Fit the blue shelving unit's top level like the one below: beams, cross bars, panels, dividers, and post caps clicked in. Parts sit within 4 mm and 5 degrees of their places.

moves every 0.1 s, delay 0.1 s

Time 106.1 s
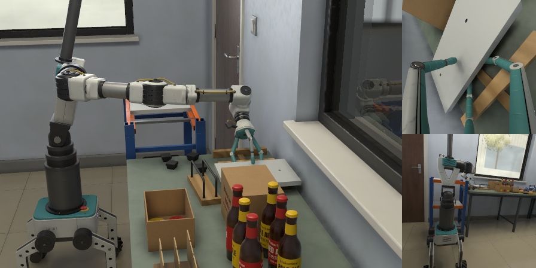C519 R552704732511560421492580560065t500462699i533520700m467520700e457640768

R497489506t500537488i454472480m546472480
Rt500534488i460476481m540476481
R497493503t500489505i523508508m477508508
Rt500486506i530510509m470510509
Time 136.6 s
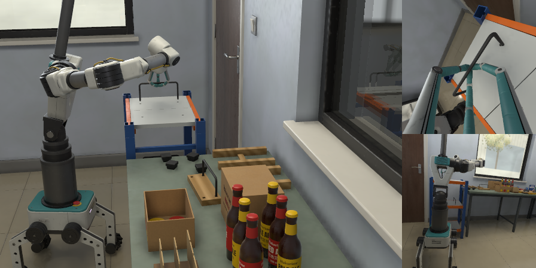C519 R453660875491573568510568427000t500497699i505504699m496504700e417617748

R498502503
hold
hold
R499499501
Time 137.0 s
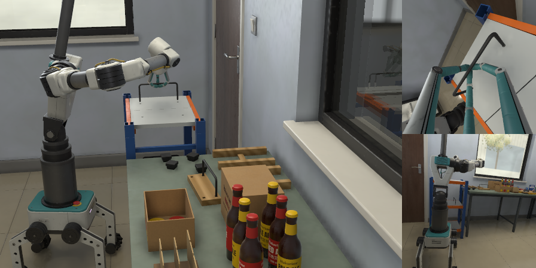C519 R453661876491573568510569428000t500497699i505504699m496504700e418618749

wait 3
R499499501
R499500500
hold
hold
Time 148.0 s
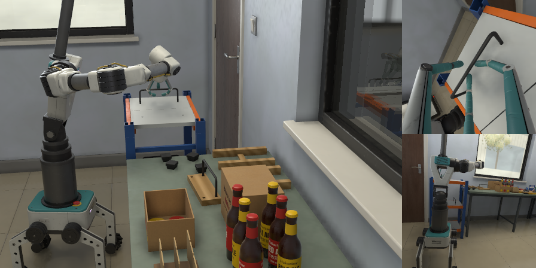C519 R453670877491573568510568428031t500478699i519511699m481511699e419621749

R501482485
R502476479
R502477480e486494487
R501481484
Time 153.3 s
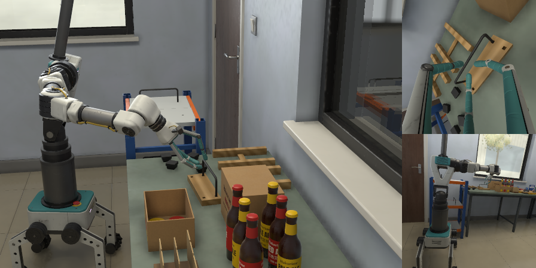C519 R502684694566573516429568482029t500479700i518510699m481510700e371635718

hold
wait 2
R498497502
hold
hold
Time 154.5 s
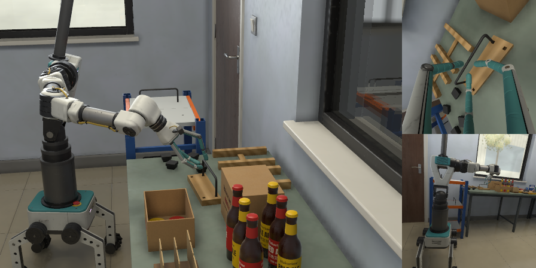C519 R503685694566573516429568482029t500479700i518510699m481510700e372635718

R520520509
R517516507
R512509505
R507503505
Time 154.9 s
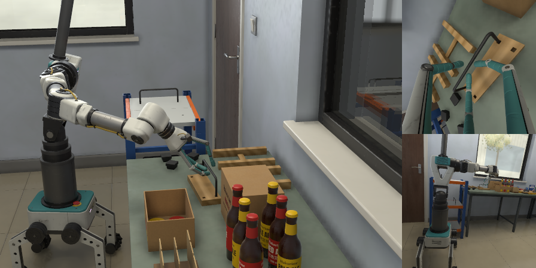C519 R510692697566573517429568482029t500479700i518510699m481510700e379637720

R503500503
hold
hold
R499498502t500503500i498499500m503499500
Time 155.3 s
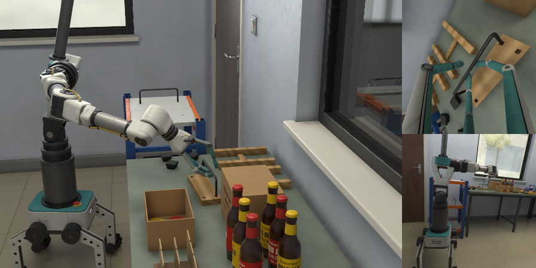C519 R512693697566573517429568482029t500479700i518510699m481510700e381637721

Rt500506500i496498500m505498500
Ri496498500m505498500
Rt500506500i496498500m505497500
Rt500506500i496498500m505497500
Rt500506500i496498500m505497500
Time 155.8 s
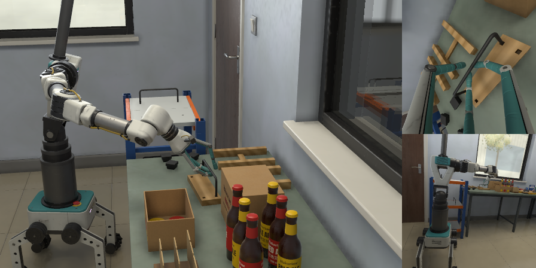C519 R512693698566573517429568482017t500486700i513508699m487508700e381637721

Rt500506500i496497500m505497500
Rt500506500i496497500m505497500
Rt500506500i496498500m505497500
Ri496498500m504497500
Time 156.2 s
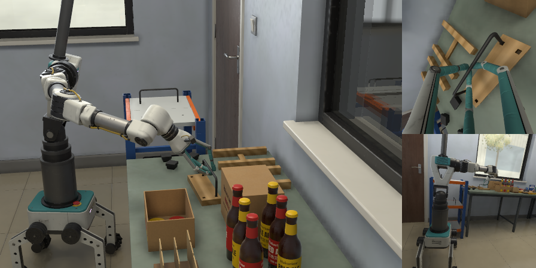C519 R512693698566573517429568482003t500494700i508505699m494504700e381637721

Ri496497500
Ri498499499m503497498
Rt500506497i494497497m508495496
Rt500508497i492495497m510494496
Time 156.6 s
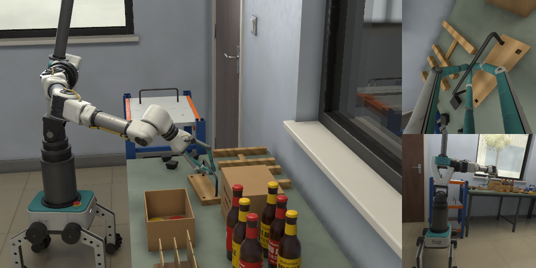C519 R512693698566573517429568482000t500495701i506504700m495504700e381637721

Rt500512495i487492494m515490493
Rt500514494i485491493m517489492
hold
R498496502t500514495
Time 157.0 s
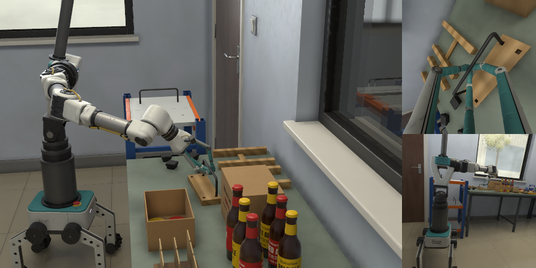C519 R512693698566573517429568482000t500497699i505504699m496504700e381637721

R498492502
R498486503
R497479505500499499500
R494474512500496499500
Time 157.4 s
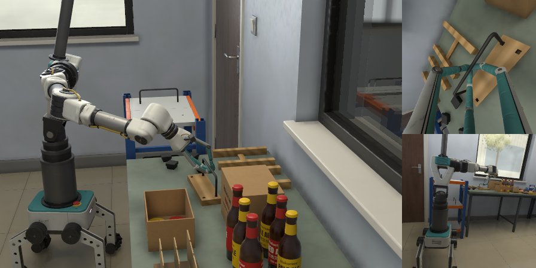C519 R512691698566573517429568482000t500497700i505504699m496504700e381637721

R490472522500493500500
R485472535500488500500
R480475546500485500500
R477477554500481500500e487495496
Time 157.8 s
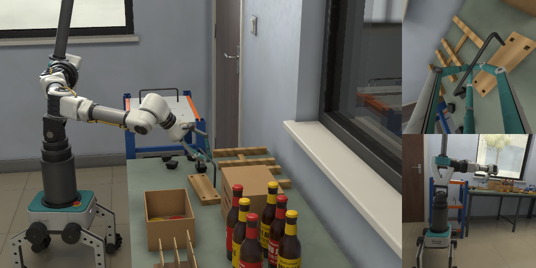C519 R509683706565573523431568476000t500497700i505504699m496504700e378634720

R474480558500480500500
R475479561500479500500
R474480561500479500500
R475480561500479500500
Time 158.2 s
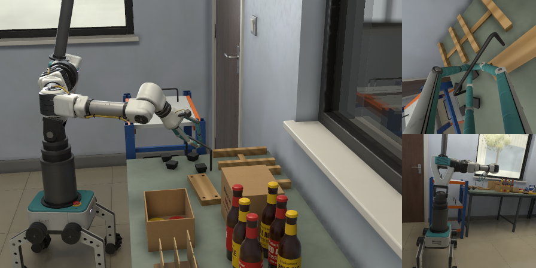C519 R501677726558573536438568461000t500497700i505504699m496504700e372633718

R475480561500479500500
R475480561500479501500
R475480561500478501500
R476480561501478501500e508493502
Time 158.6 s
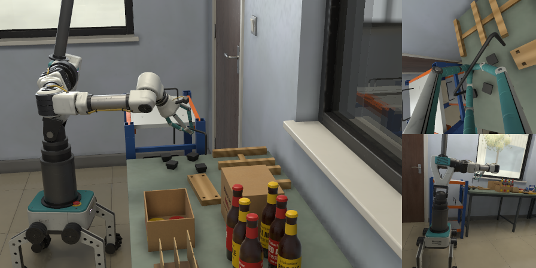C519 R492670746548573549450568447000t500497700i505504699m496504700e369633718

R476480561501479500500
R476480561501479500500
R475480561500479500500
R476481561500479500500
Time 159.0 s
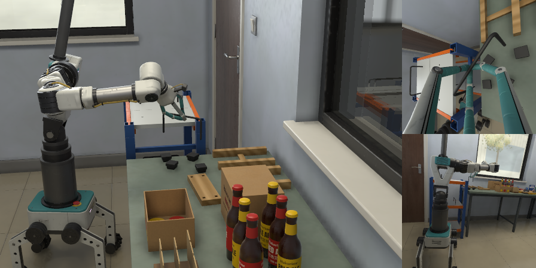C519 R484664767534573559464568436000t500497700i505504699m496504700e371631719

R476481561500479500500
R476482562500479500500
R476484562500479500500e520489508
R476488563501479500500
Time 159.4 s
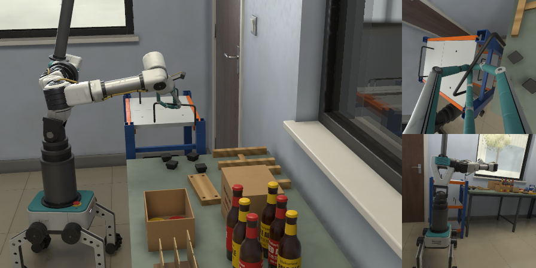C519 R475659788519573565480568429000t500497700i505504699m496504700e376628720

R476492563501479500500
R476498563500479500500
R477503561500480500500
R480506554500482500500e526495513
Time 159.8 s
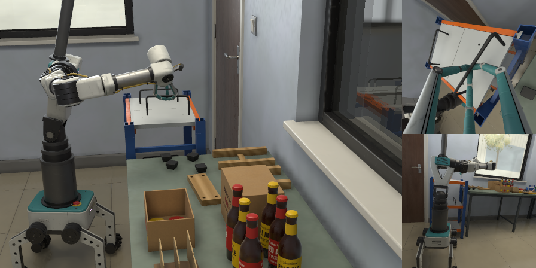C519 R467657810503573568498568427000t500497700i505504699m496504700e385625724

R483508543501486500500
R488508530501490500500
R492508518
R497505508500497500500
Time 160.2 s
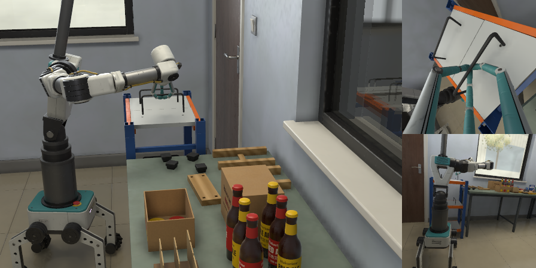C519 R461660823492573568510568428000t500497700i505504699m496504700e392623728

hold
hold
R499499501
hold
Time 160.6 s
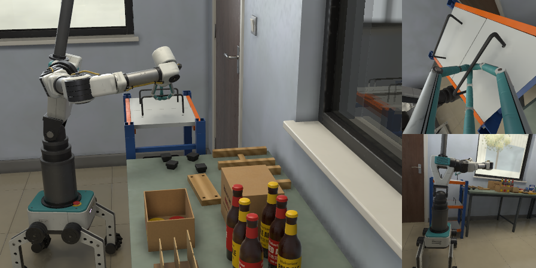C519 R461661825490573568511568428000t500497700i505504699m496504700e393624728

hold
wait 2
R499499500
hold
hold
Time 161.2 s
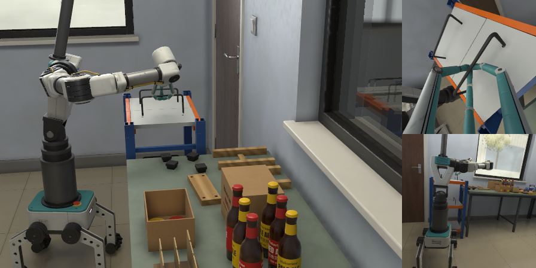C519 R461661824490573568511568428000t500497700i505504699m496504700e393624728

R499499502
R498501504500501501500
R498502505
R498504504
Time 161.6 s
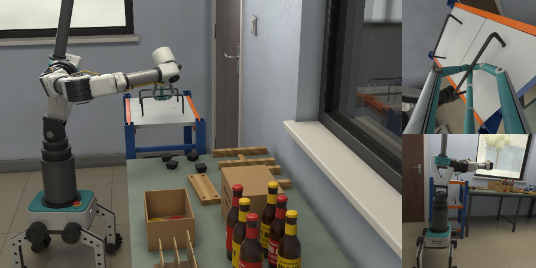C519 R461661825490573568511568428000t500497700i505504699m496504700e393624728

R499505503499500501500
R499506502
R499507500
R499507498500500500500
